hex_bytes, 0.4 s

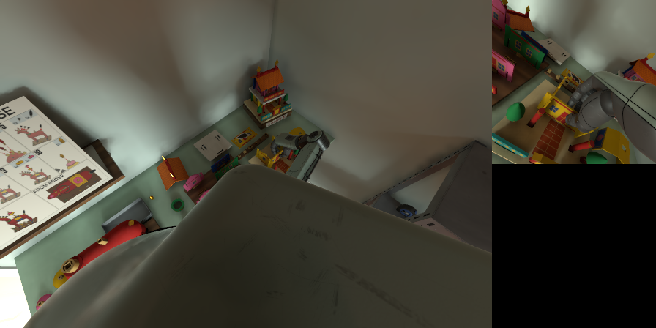R 169 818 519, -7 100 5, -71 -9 70, 13, tips 19 40 149, 30 72 150, 8 73 150, -13 49 74. Base. Head -66 61. Camera 909, 0 87 49, 100 0 0

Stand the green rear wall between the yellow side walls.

8EC8A8698800800800E1880080080080080080080D7FF800801802826800800800800800
